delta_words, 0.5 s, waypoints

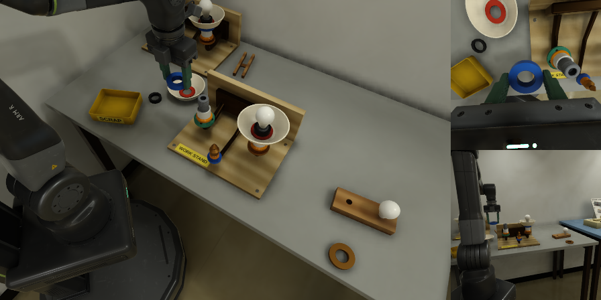R -113 484 549, 0 100 0, 85 0 -52, 55. Camera 661, 2 83 56, 100 -2 0

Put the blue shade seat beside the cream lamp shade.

R left 39 down 100 away 26 tipaway 0 close 6
